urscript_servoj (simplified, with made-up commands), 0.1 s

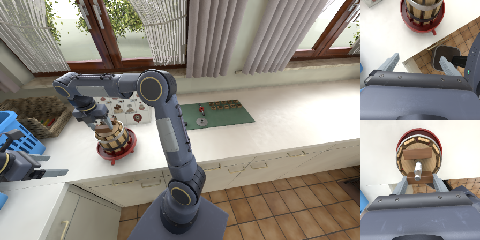R joints -3 29 13 74 -27 84 69, 521 -197 228, 2 -2 -100, -77 -64 0, 65. L joints -10 35 16 76 -6 67 -61, 523 13 217, 3 -42 -91, -100 -8 0, 110. Torso joints 583. Base. Head -59 46. Camera 15 -69 664, 36 -59 -72, -86 -52 0
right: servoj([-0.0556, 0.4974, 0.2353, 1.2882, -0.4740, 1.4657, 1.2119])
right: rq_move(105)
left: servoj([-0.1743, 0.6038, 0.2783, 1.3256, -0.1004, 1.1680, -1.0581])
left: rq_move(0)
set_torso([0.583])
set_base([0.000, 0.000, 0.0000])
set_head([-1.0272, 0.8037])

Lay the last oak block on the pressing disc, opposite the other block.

right: servoj([-0.0497, 0.5013, 0.2315, 1.3119, -0.4747, 1.4380, 1.2163])
right: rq_move(128)
